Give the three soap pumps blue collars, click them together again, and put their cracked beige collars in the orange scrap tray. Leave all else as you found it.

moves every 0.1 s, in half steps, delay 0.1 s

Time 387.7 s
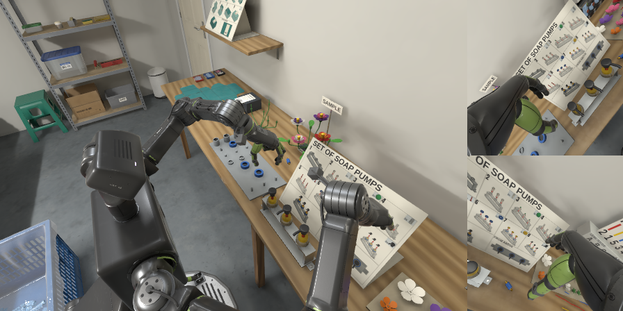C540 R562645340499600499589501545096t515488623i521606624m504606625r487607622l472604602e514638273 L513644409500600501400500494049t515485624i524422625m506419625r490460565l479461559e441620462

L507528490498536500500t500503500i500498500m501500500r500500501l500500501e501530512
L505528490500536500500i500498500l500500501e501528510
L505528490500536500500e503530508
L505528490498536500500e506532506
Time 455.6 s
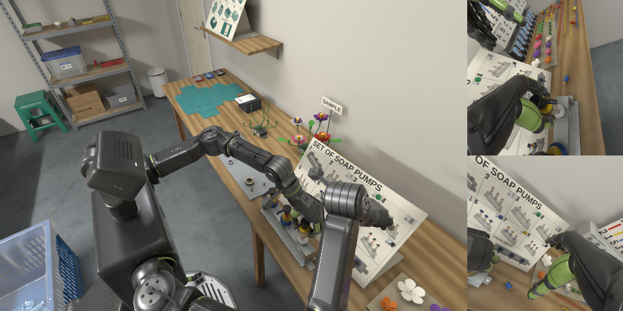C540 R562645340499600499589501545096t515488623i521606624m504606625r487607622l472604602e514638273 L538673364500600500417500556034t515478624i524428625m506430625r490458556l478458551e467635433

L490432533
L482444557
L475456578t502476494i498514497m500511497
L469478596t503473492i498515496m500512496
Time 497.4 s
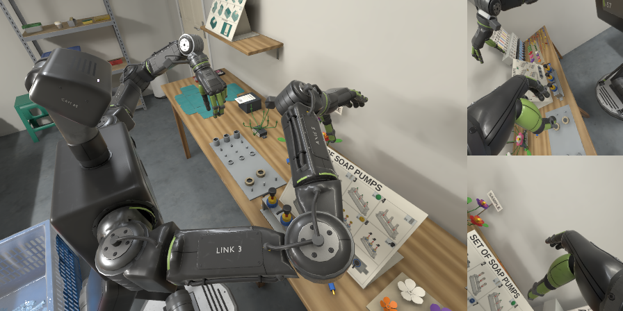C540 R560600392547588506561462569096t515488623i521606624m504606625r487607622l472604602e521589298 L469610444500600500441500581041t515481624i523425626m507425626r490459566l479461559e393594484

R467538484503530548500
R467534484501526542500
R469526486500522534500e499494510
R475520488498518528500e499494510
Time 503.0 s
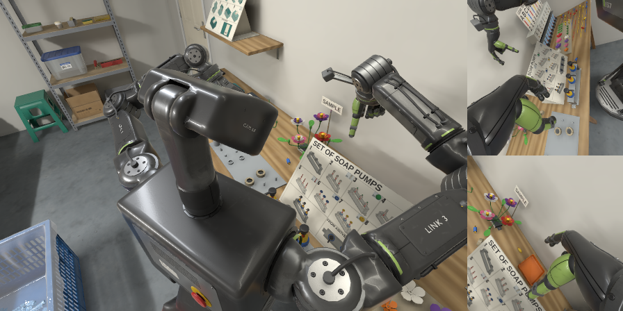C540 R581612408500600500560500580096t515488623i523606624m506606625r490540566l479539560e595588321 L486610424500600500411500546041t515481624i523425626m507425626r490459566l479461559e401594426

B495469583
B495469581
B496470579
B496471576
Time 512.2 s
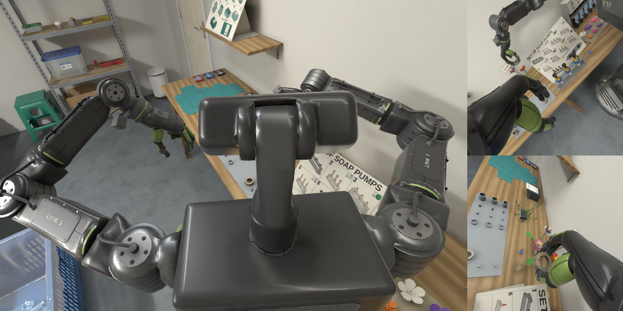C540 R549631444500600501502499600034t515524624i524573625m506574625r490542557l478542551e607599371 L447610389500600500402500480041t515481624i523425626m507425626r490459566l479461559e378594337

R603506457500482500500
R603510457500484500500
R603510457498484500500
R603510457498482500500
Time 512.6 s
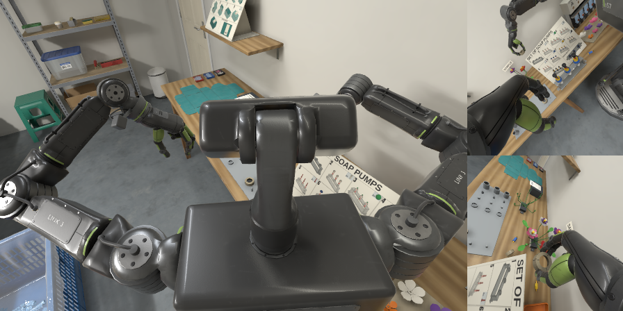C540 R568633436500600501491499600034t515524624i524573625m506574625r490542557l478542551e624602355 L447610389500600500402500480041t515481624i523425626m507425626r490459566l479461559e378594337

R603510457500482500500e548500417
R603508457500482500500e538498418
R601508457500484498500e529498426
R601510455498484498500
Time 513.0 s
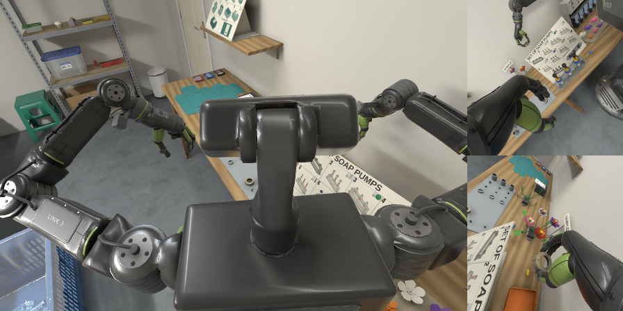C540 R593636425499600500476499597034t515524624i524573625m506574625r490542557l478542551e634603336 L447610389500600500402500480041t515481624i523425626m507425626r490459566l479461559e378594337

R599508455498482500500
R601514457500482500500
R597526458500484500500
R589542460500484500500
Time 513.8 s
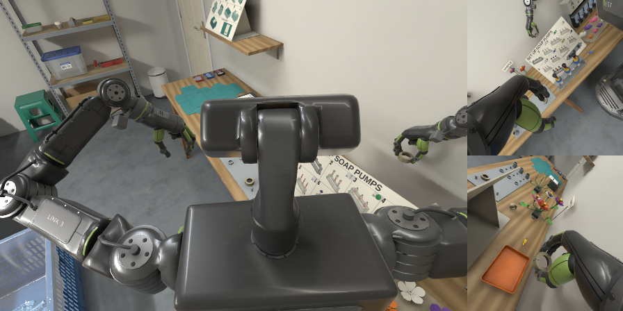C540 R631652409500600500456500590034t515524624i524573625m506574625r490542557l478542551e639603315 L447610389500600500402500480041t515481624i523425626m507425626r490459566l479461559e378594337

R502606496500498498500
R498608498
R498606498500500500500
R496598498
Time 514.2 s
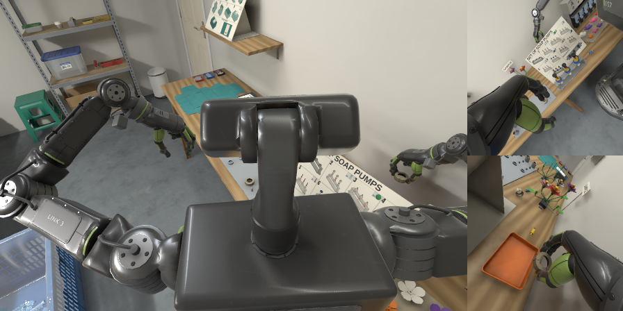C540 R633676409500600500455500589034t515524624i524573625m506574625r490542557l478542551e638606318 L447610389500600500402500480041t515481624i523425626m507425626r490459566l479461559e378594337

R496574498
R498548496
R498522498
R498510498
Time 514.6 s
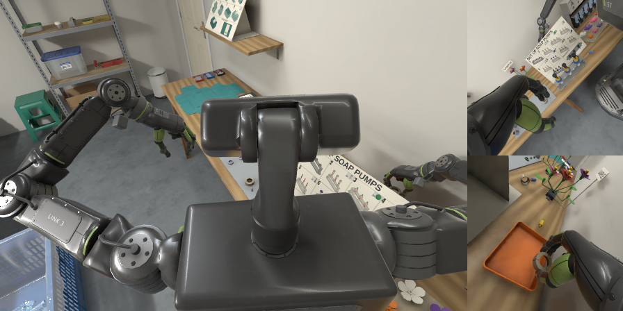C540 R633692408500600500455500589034t515524624i524573625m506574625r490542557l478542551e637610323 L447610389500600500402500480041t515481624i523425626m507425626r490459566l479461559e378594337

hold
hold
Rt503521494i498488498r500501499
hold
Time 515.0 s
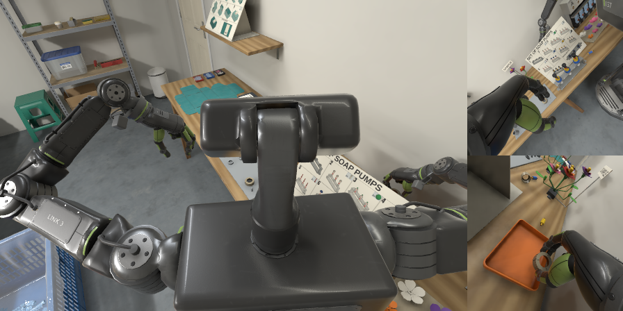C540 R633694408500600500455500589034t515524624i524573625m506574625r490542557l478542551e637611323 L447610389500600500402500480041t515481624i523425626m507425626r490459566l479461559e378594337

hold
hold
R496496498
R494496498
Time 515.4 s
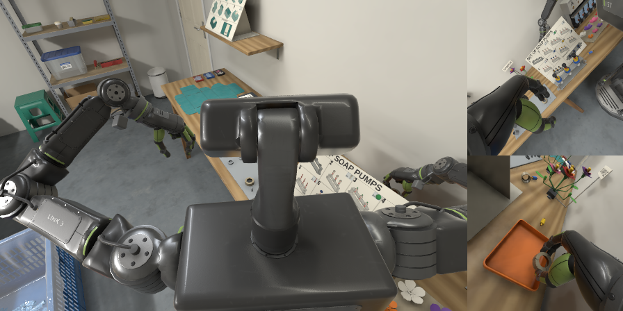C540 R633694408500600500455500589034t517524624i523573626m506573625r490543556l478542551e637611323 L447610389500600500402500480041t515481624i523425626m507425626r490459566l479461559e378594337

hold
hold
hold
R498510502
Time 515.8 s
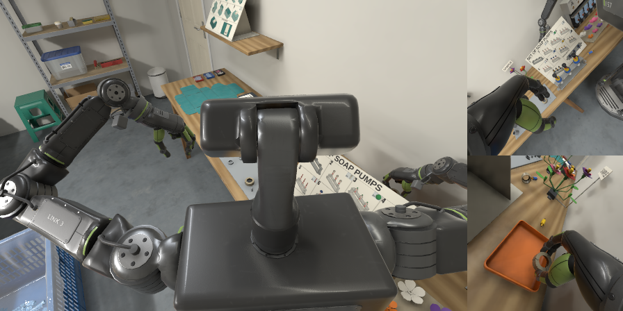C540 R632694408500600500455500589034t517524624i523573626m506573625r490543556l478542551e637611323 L447610389500600500402500480041t515481624i523425626m507425626r490459566l479461559e378594337

R498526504
R498538504
R498542502t500522494
R498536498
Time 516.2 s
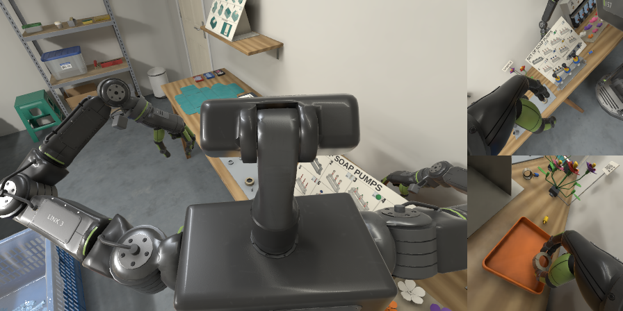C540 R632699409500600500455500589034t517524624i523573626m506573625r490543556l478542551e636614325 L447610389500600500402500480041t515481624i523425626m507425626r490459566l479461559e378594337

R498526498
R498516498
R496512498
R498506498
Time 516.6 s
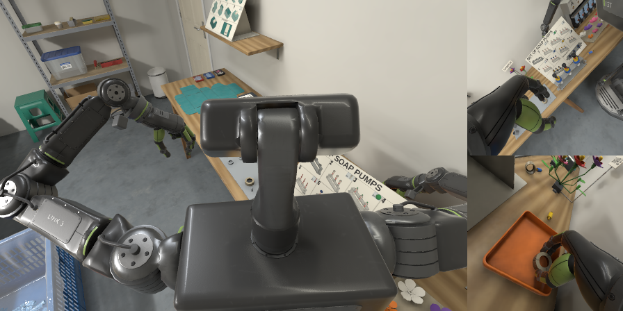C540 R632706409500600500455500589034t515524624i523573626m506573625r490543556l478542551e635617328 L447610389500600500402500480041t515481624i523425626m507425626r490459566l479461559e378594337

R500502498
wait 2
R500500498
R500496498t501516496i499491498m500493498
Rt500506499i500497500m500497500
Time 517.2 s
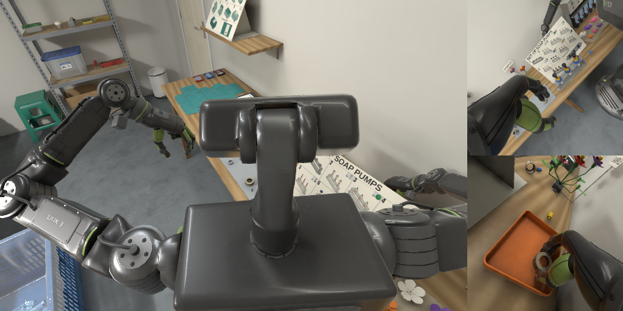C540 R632706410500600500455500589034t515524624i523573625m506573625r490543556l478542551e635618328 L447610389500600500402500480041t515481624i523425626m507425626r490459566l479461559e378594337

Rt500499500i500501500m500501500
Rt500497500i500503500m500503500
Rt500495500i500505500m500505500
Rt500493500i500505500m500506500r500498503l501498502
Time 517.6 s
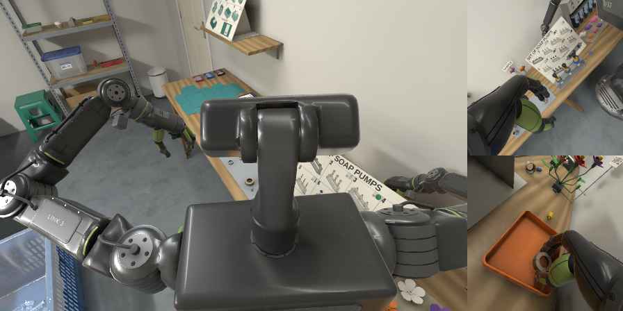C540 R632706410500600500455500589038t515522624i524574626m506575625r490543556l478542551e635617328 L447610389500600500402500480041t515481624i523425626m507425626r490459566l479461559e378594337

Rt500495500i500502500m500502500r500498506l501497503
Rm500499500r500499504l500498506
Rr500500503l500499504
Rr500500502
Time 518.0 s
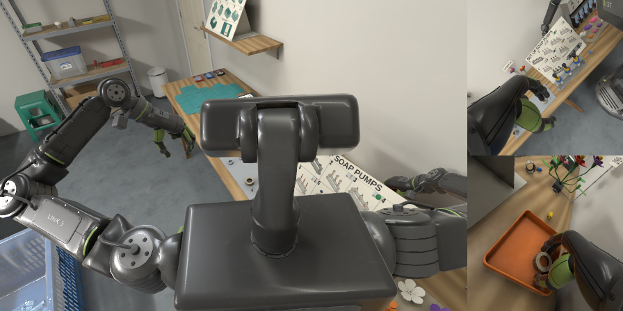C540 R632706409500600500455500589048t515516624i524578626m506579625r490541561l479539554e635617328 L447610389500600500402500480041t515481624i523425626m507425626r490459566l479461559e378594337

R498494498l501500502
R498478498r500500502
R500456498r500500502
R500424500r500500502l500500502
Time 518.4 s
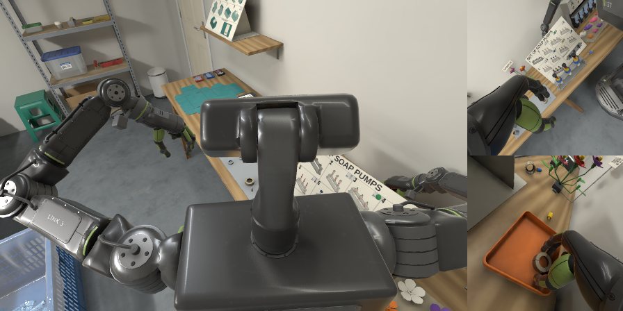C540 R632705409500600500455500589047t515516624i524578626m506578625r490541563l479539558e635617327 L447610389500600500402500480041t515481624i523425626m507425626r490459566l479461559e378594337

R498400500r500500502
R498388498
R498388498r500499501
R500386498
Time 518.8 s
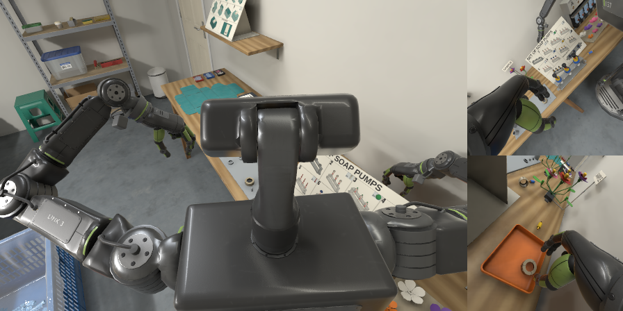C540 R632689410500600500455500589047t515516624i524578626m506578625r490541565l478539560e638609321 L447610389500600500402500480041t515481624i523425626m507425626r490459566l479461559e378594337

R500386498
R498386498
R496388500
R486390503500502500500
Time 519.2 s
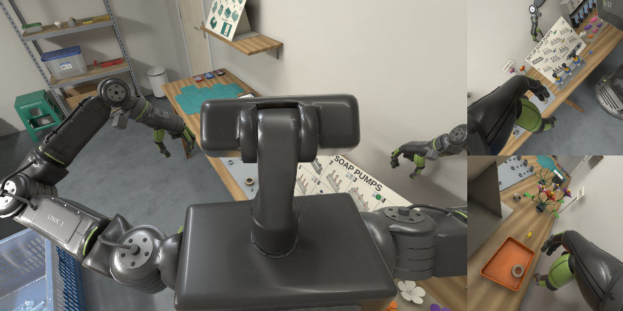C540 R632662409500600500455500589047t515516624i524578626m506578625r490540566l478539560e639604316 L447610389500600500402500480041t515481624i523425626m507425626r490459566l479461559e378594337

R470394506500506500500t500498500i500502500m500502500
R445410512500512500500
R422426521500516500500
R404452526500518500500
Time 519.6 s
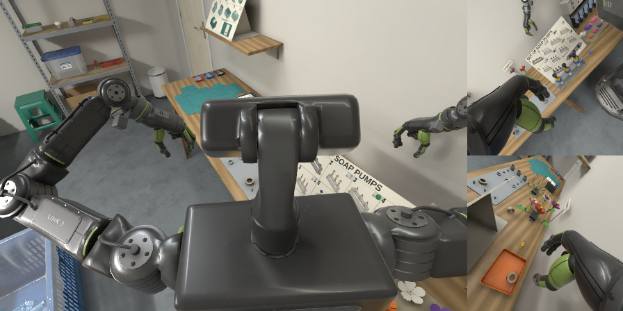C540 R626640411500600500459500591050t515514624i524579626m506579625r490540566l478539560e639603317 L447610389500600500402500480041t515481624i523425626m507425626r490459566l479461559e378594337

R396474527500520502500e491502545
R392488529500522502500e490502553
R392494529500524500500e486504563
R392498527500524500500e477508573
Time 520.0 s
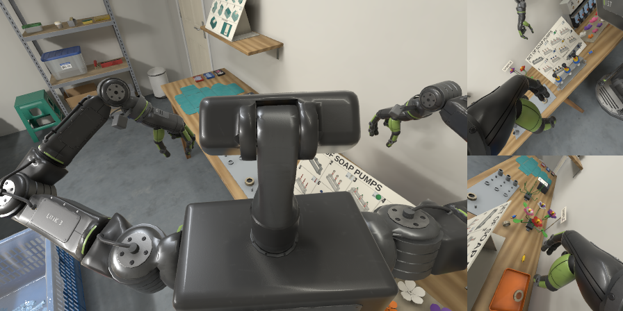C540 R608634416500600500471500596051t515514624i524580626m506580625r490540566l478539560e637603326 L447610389500600500402500480041t515481624i523425626m507425626r490459566l479461559e378593337

R390496529502522502500e471504580
R390496529502522502500
R390496527500522500500
R390496527500522500500
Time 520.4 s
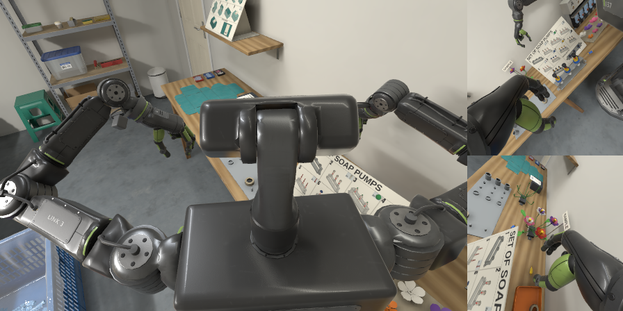C540 R582634424500600500489500599051t515514624i524580626m506580625r490540566l478539560e631604343 L447610389500600500402500480041t515481624i523425626m507425626r490459566l479461559e378594337

R390498527500522502500
R392498527500522502500
R392496527500522500500
R394496525500522500500
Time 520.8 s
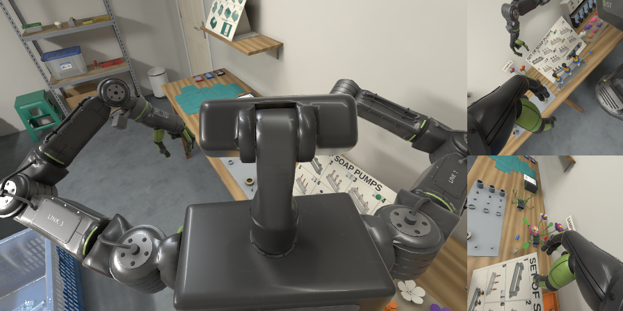C540 R561633430500600500504500600051t515514624i524580626m506580625r490540566l478539560e617605363 L447610389500600500402500480041t515481624i523425626m507425626r490459566l479461559e378594337

R392498525500522500500e401486571
R394498525500522500500
R392496527502522500500
R394498527502522500500
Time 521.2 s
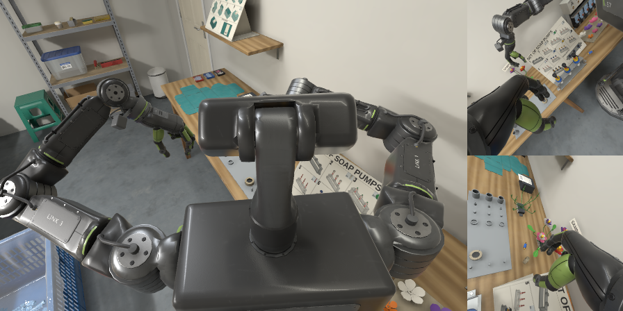C540 R535633437500600499522501597051t515514624i524580626m506580625r490540566l478539560e596602378 L447610389500600500402500480041t515481624i523425626m507425626r490459566l479461559e378593337

R396500525500522500500
R398514523500522500500
R402530523502520500500e377502514
R419556519502518500500e397512505
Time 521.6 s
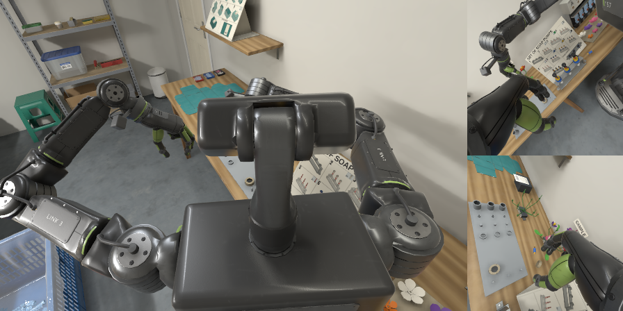C540 R512634444500600499538500592051t515514624i524580626m506580625r490540566l478539560e569601386 L447610389500600500402500480041t515481624i523425626m507425626r490459566l479461559e378594337

R439578514502514500500
R467596508
R488606503500502502500
R498610500500502502500
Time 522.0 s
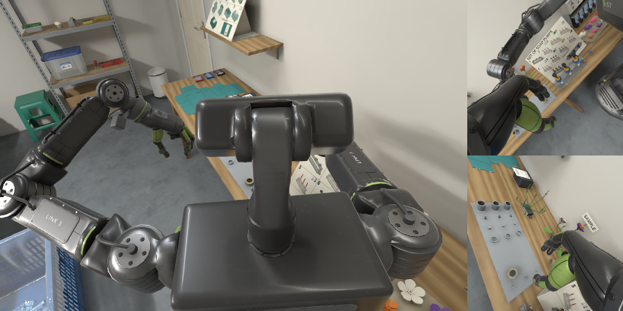C540 R498647448501600500547500588051t515514624i524580626m506580625r490540566l478539560e552607386 L446610389500600500402500480041t515481624i523425626m507425626r490459566l479461559e378593337

R502608498
R502610496502500500500e489552489
R502608496
R502606496
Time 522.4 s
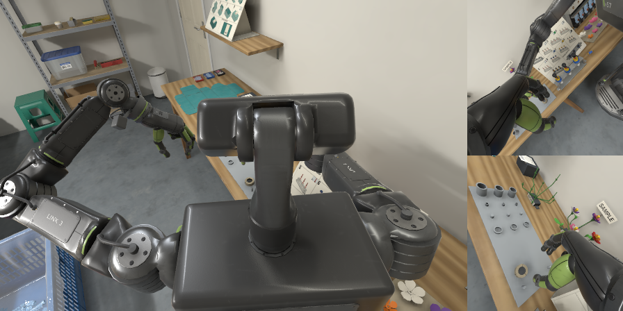C540 R497674448500600500548500588051t515514624i524580626m506580625r490540566l478539560e550619384 L447610389500600500402500480041t515481624i523425626m507425626r490459566l479461559e378594337

R502600496
R502574498
R502546498
R504524496
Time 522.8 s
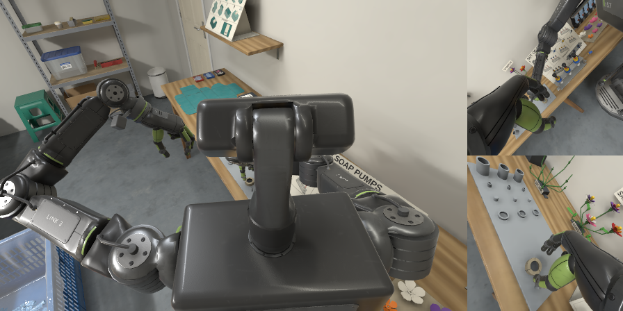C540 R497695448500600500548500588051t515514624i524580626m506580625r490540566l478539560e546630381 L447610389500600500402500480041t515481624i523425626m507425626r490459566l479461559e378594337

R502510496
hold
hold
hold
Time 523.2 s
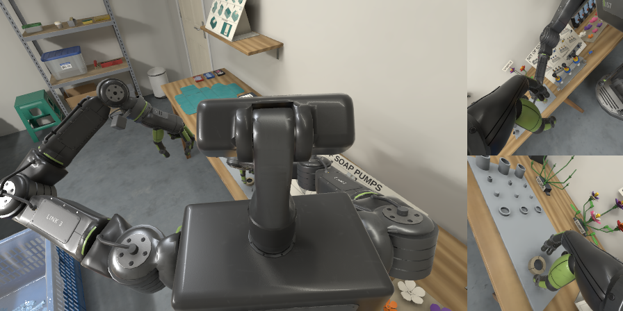C540 R497699448500600500548500588051t515514624i524580626m506580625r490540566l478539560e545632380 L447610389500600500402500480041t515481624i523425626m507425626r490459566l479461559e378594337

hold
hold
R506496498
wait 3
R504508496
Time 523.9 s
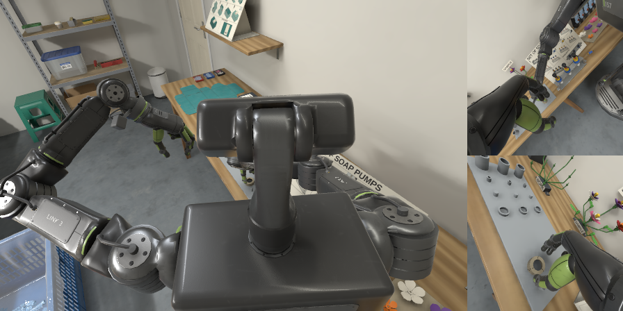C540 R498699448500600500548500588051t515514624i524580626m506580625r490540566l478539560e545632380 L447610389500600500402500480041t515481624i523425626m507425626r490459566l479461559e378594337

R506516494
R506520494
R504518498
R500518498
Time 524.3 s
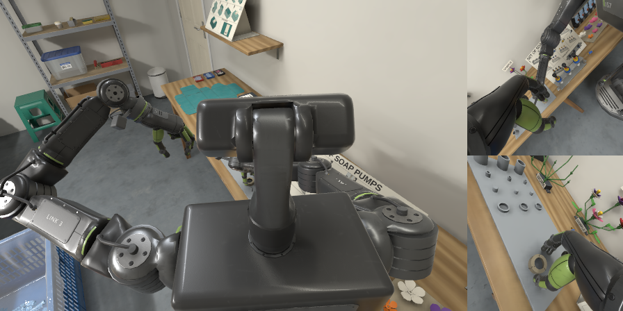C540 R498702448500600500548500588051t515514624i524580626m506580625r490540566l478539560e545633379 L447610389500600500402500480041t515481624i523425626m507425626r490459566l479461559e378594337

R502516496
R502510496
R502504498
hold
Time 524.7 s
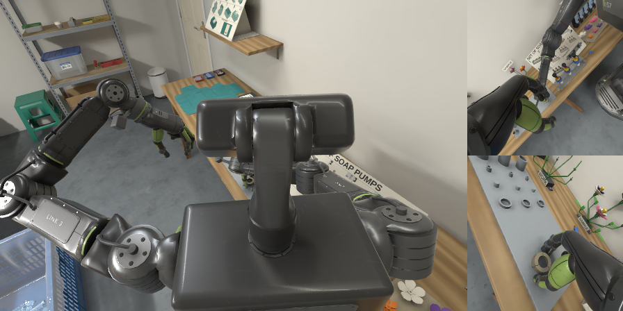C540 R498706448500600500548500588051t515514624i524580626m506580625r490540566l478539560e544635378 L447610389500600500402500480041t515481624i523425626m507425626r490459566l479461559e378594337

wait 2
R500496498t500504500i500498500m500499500
R498496498t501510499i500495499m500496499r500500498l500501498
Rt500511500i500489500m500490500r500500501l501500500
Rt500510500i500488500m500489500r500500501
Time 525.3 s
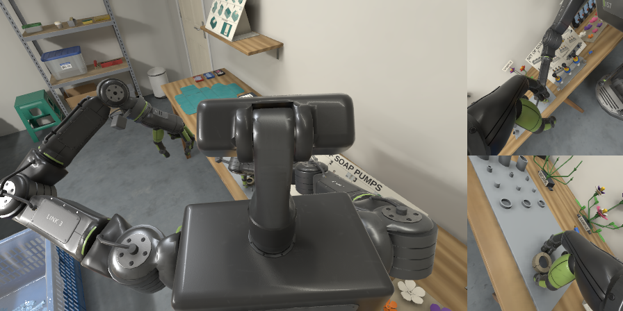C540 R498706448500600500548500588049t515515624i524579626m506579625r490540566l478539560e543635378 L447610389500600500402500480041t515481624i523425626m507425626r490459566l479461559e378594337

Rt500501500i500499500m500499500r500500501
Rt501512498i499499499m500499499r500501498l500500498
Rt502521494i499495498m500495497r500500497
R502494498t502521494i499492498m500492497r500500497l501500497
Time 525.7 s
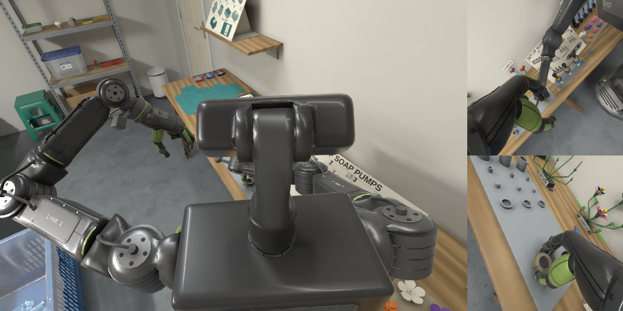C540 R498706448500600500548500588037t515521625i524572626m506573625r490540566l479539560e543635378 L447610389500600500402500480041t515481624i523425626m507425626r490459566l479461559e378594337

R502478498t502521494i499487497m500487496r500500497l501501497
R502456498r500500497e511476513
R502428498t501520495r500500497l500500498e521462519
R504404498i498488498m499488497r500500497l500500498e527454522
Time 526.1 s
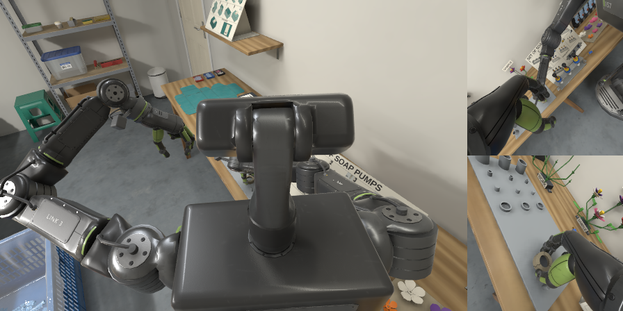C540 R497701448500600500548500588034t516524624i524573625m506574625r490540562l479540556e544633379 L447610389500600500402500480041t515481624i523425626m507425626r490459566l479461559e378594337

R502392498e521450521
R502388498t502522494r500501497l500501498
R502388498
R502388498
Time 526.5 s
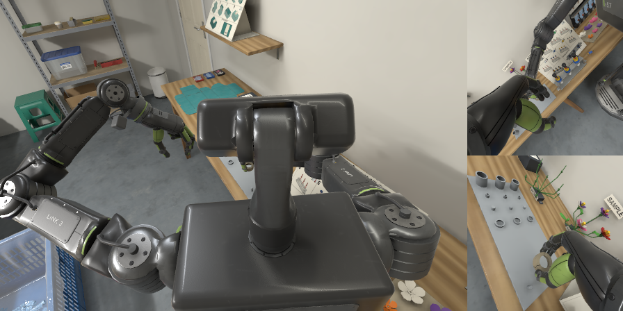C540 R498680448500600500548500588034t515523624i524572625m505573625r490540559l479540553e550622384 L447610389500600500402500480041t515481624i523425626m507425626r490459566l479461559e378594337

R502388498m501490497r500501499l500501499
R504388498e501438508
R512390495500498500500
R527394492500494500500r499501499l500501499
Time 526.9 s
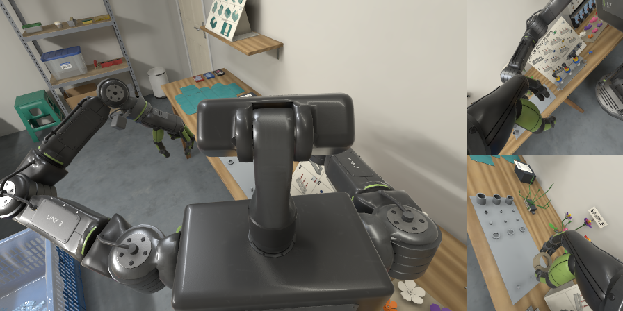C540 R498659448500600500548500588034t515524624i524572625m506573625r490541557l478541552e552611386 L447610389500600500402500480041t515481624i523425626m507425626r490459566l479461559e378594337

R551408487498490500500
R575424481498486500500
R594450476500482500500e603484493
R604470475500480500500e617492482
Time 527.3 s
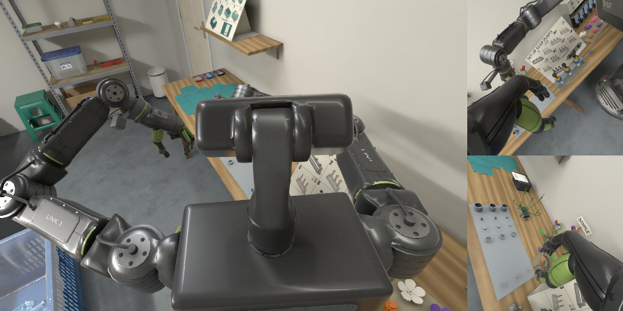C540 R508636445500600500542500591034t515523624i524572625m506573625r490542556l478542551e564602387 L447610389500600500402500480041t515481624i523425626m507425626r490459566l479461559e378594337

R608486473500478500500e616500474
R606492473500478500500
R608498473498478500500
R608496473500480500500
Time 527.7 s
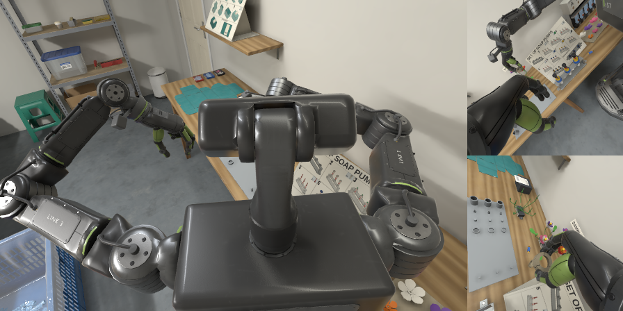C540 R530633439500600501527499596034t515523624i524572625m506573625r490542556l478542551e590601381 L447610389500600500402500480041t515481624i523425626m507425626r490459566l479461559e378594337

R608494473500480500500
R610496471500478500500e597504428
R608496471500478500500
R610496471500478500500
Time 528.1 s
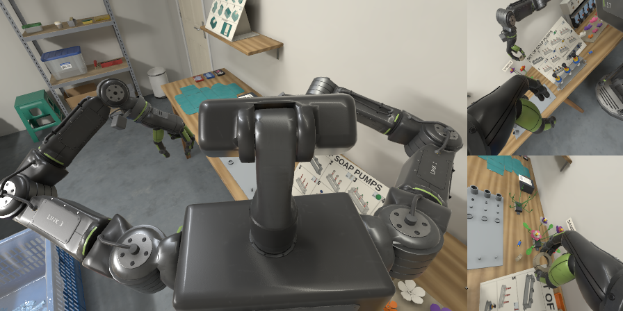C540 R553632434500600501511499599034t515523624i524572625m506573625r490542556l478542551e612604367 L447610389500600500402500480041t515481624i523425626m507425626r490459566l479461559e378594337

R608496473498478500500
R608496473498480500500
R608496473500480500500
R608496471500478500500
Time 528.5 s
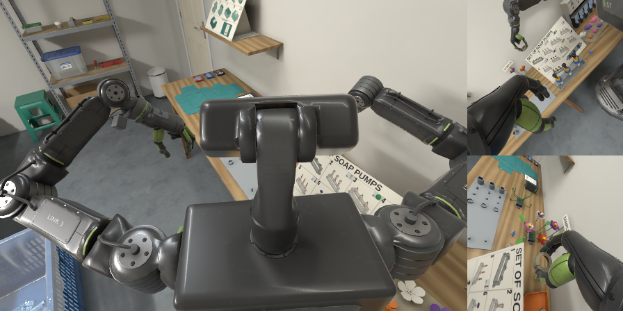C540 R576632428500600500495500600034t515523624i524572625m506573625r490542556l478542551e627605350 L447610389500600500402500480041t515481624i523425626m507425626r490459566l479461559e378594337

R606496471500478500500
R606498471500478500500
R606506471500478498500
R602520471500480498500
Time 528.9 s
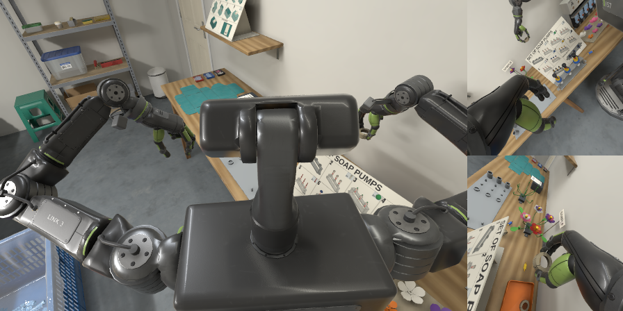C540 R599631422499600500479500598034t515523624i524572625m506573625r490542556l478542551e635604333 L447610389500600500402500480041t515481624i523425626m507425626r490459566l479461559e378594337

R588544476500482500500
R571568481500486500500
R547590487500490498500
R525602492500494498500
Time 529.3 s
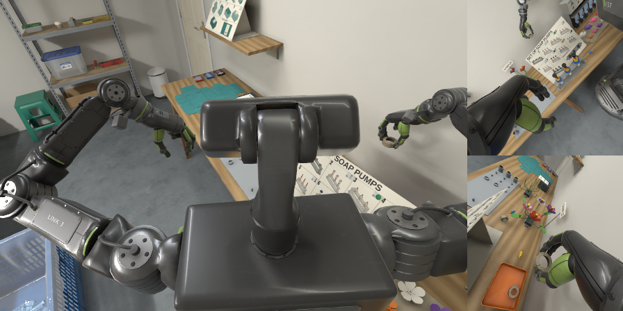C540 R618641417499600500467500594034t515523624i524572625m506573625r490542556l478542551e638604322 L447610389500600500402500480041t515481624i523425626m507425626r490459566l479461559e378594337

R508606495
R502606496
R498608496
R496608498e497516518
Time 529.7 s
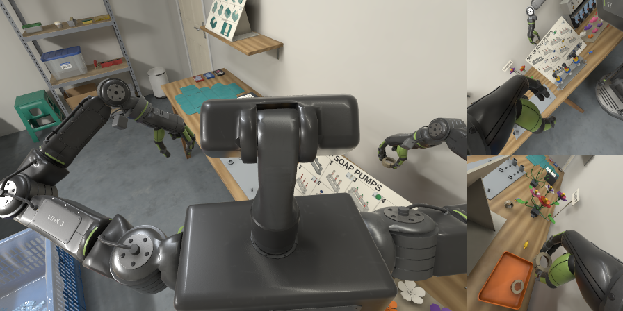C540 R622664416500600500464500593034t515523624i524572625m506573625r490542556l478542551e638606321 L447610389500600500402500480041t515481624i523425626m507425626r490459566l479461559e378594337

R496604498e494516528
R498596498e492524526
R498574498
R498548496
